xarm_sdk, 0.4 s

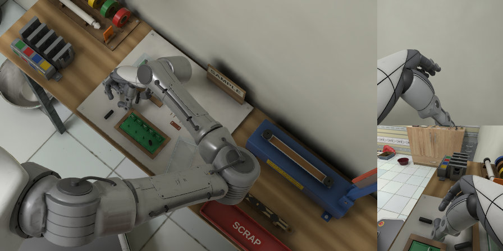R 451 -79 41, -51 13 -85, 26 97 -1, 7, tips 17 34 122, 18 68 123, 7 47 80, -11 43 71. L 442 55 699, 36 -89 -28, -91 -26 -33, 104, tips 9 10 133, 25 -112 135, 7 -113 135, -11 -113 131. Camera -13 -516 1665, 29 13 -95, 44 -90 1
right.set_servo_cartesian([451.3, -79.3, 40.8, -179.4, -31.8, 164.6])
right.set_gripper_position(61)
right.move_thumb(16.9, 33.9, 122.2)
right.move_index(18.4, 68.0, 123.4)
right.move_middle(7.1, 47.1, 79.8)
right.move_ring(-10.6, 43.4, 70.9)
left.set_servo_cartesian([441.8, 54.8, 698.8, -130.3, -64.2, -120.6])
left.set_gripper_position(850)
left.move_thumb(8.8, 9.9, 133.1)
left.move_index(24.9, -112.5, 134.8)
left.move_middle(6.5, -112.5, 135.3)
left.move_ring(-11.4, -113.2, 131.3)

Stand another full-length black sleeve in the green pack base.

right.set_servo_cartesian([431.1, -74.2, 13.6, -179.8, -32.2, 164.8])
right.set_gripper_position(59)
right.move_thumb(16.7, 34.4, 122.2)
right.move_index(17.9, 68.0, 123.3)
right.move_middle(7.1, 47.3, 79.9)
right.move_ring(-10.6, 43.4, 70.4)
left.set_servo_cartesian([442.0, 54.8, 698.7, -130.3, -64.2, -120.6])
